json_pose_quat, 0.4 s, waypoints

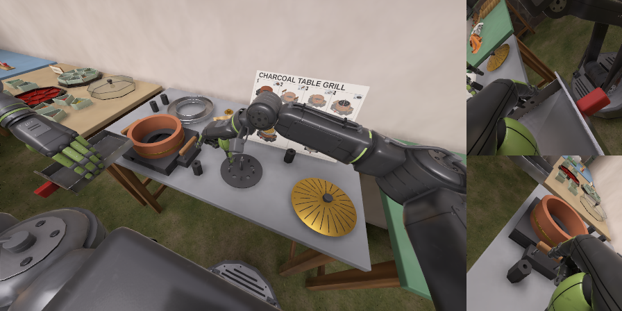R 380 219 153, 1 15 -99, 2 99 15, 71, tips 15 -12 123, 15 105 124, 6 44 74, -10 40 66, -22 39 59. L 167 526 180, 2 -3 -100, 0 100 -3, 96, tips 15 21 120, 21 -114 121, 5 -111 124, -12 -110 120, -28 -100 104. Base. Head 23 48. Camera 94 35 516, 62 26 -75, 39 -92 0
{"right": {"position": [0.380, 0.219, 0.153], "rotation": [0.002, 0.009, 0.997, 0.077], "gripper": 0.071, "thumb": [0.015, -0.012, 0.123], "index": [0.015, 0.105, 0.124], "middle": [0.006, 0.044, 0.074], "ring": [-0.010, 0.040, 0.066], "little": [-0.022, 0.039, 0.059]}, "left": {"position": [0.167, 0.526, 0.180], "rotation": [0.010, 0.002, 1.000, -0.013], "gripper": 0.096, "thumb": [0.015, 0.021, 0.120], "index": [0.021, -0.114, 0.121], "middle": [0.005, -0.111, 0.124], "ring": [-0.012, -0.110, 0.120], "little": [-0.028, -0.100, 0.104]}, "base": [0.000, 0.000, 0.000], "head": [0.397, 0.839]}

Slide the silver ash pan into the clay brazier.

{"right": {"position": [0.383, 0.216, 0.150], "rotation": [0.003, 0.015, 0.997, 0.077], "gripper": 0.050, "thumb": [0.015, 0.004, 0.123], "index": [0.015, 0.092, 0.126], "little": [-0.021, 0.039, 0.059]}, "left": {"position": [0.167, 0.525, 0.164], "rotation": [0.011, 0.002, 1.000, -0.013], "thumb": [0.012, -0.020, 0.125], "index": [0.021, -0.077, 0.129], "middle": [0.006, -0.097, 0.125], "ring": [-0.012, -0.094, 0.124], "little": [-0.027, -0.101, 0.105]}, "head": [0.395, 0.839]}
